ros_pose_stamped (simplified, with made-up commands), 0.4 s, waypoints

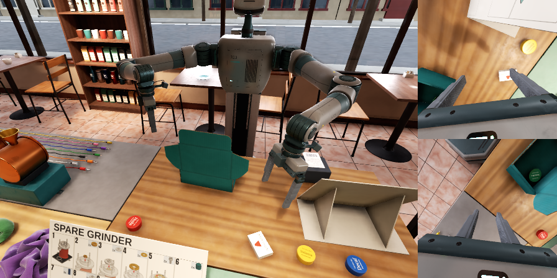R 527 -389 213, 1 0 -100, 85 53 1, 49. L 774 182 154, 10 -15 -98, 86 51 1, 123. Base. Camera 1371 68 756, -81 -18 -56, -20 98 -1
right_pose: {position: {x: 0.5270, y: -0.3891, z: 0.2134}, orientation: {x: 0.484, y: 0.875, z: 0.002, w: 0.002}}
right_gripper: {position: 0.0490}
left_pose: {position: {x: 0.7741, y: 0.1821, z: 0.1536}, orientation: {x: 0.493, y: 0.866, z: -0.041, w: 0.078}}
left_gripper: {position: 0.1233}
base: {forward: 0.0000, left: 0.0000, turn_left: 0.000}

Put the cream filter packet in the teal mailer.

right_pose: {position: {x: 0.5308, y: -0.3901, z: 0.2111}, orientation: {x: 0.484, y: 0.875, z: 0.002, w: 0.001}}
left_pose: {position: {x: 0.7775, y: 0.1809, z: 0.1509}, orientation: {x: 0.493, y: 0.866, z: -0.041, w: 0.077}}
base: {forward: 0.0613, left: -0.0145, turn_left: -0.042}
